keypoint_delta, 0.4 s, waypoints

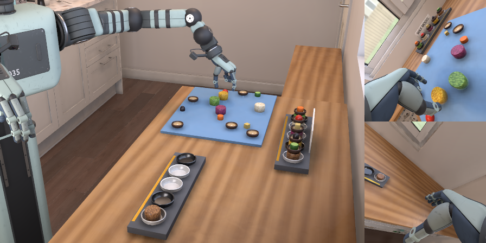R -307 354 719, 0 100 0, 74 0 -67, 81, tips 13 -10 103, 18 89 104, 3 90 105, -11 90 102. L 154 581 1492, 0 100 0, -88 0 47, 35, tips 13 -7 104, 12 -72 105, 5 -37 62, -8 -34 55. Base. Camera 639, 0 43 90, 100 0 0

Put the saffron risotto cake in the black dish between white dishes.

R500500500 L495518501505500497495500502t500496500i500503500m500500500r500500499 B500500500
